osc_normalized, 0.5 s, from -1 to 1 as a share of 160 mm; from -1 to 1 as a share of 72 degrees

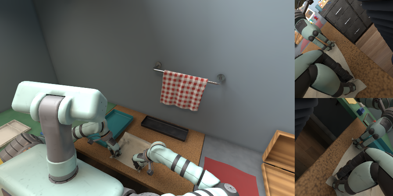R 362 -64 813, 0 1 -100, 5 100 1, 2, tips 12 27 105, 17 42 105, 3 42 106. L 368 84 813, 0 0 -100, 4 100 0, 3, tips 13 -26 105, 17 -41 105, 4 -43 105. Base. Camera -53 -282 1559, 77 34 -55, 42 -91 4

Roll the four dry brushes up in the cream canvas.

[0.002, 0.006, 0.083, 0.000, 0.000, 0.000, 1.00, 0.005, 0.045, -0.012, -0.001, -0.016, -0.005, 0.005, -0.018, -0.004, -0.001, -0.001, 0.081, 0.000, 0.000, 0.000, 1.00, 0.002, -0.050, -0.014, -0.004, 0.031, -0.012, -0.003, 0.018, -0.007, 0.000, 0.000, 0.000]
